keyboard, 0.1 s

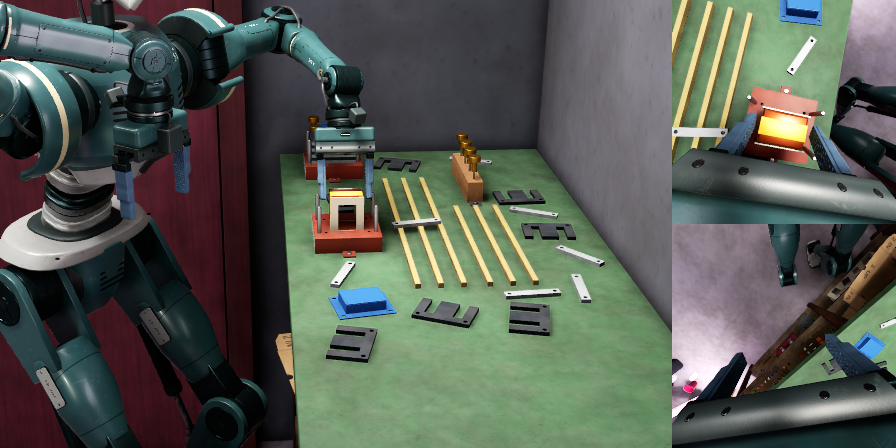R -260 572 1439, 0 100 0, 52 0 86, 110. L 21 728 1853, 3 90 -44, -100 0 -7, 74. Base. Camera 1623, 0 39 92, 100 0 0

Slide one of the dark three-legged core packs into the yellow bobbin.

L> d3 r15 w8 z32
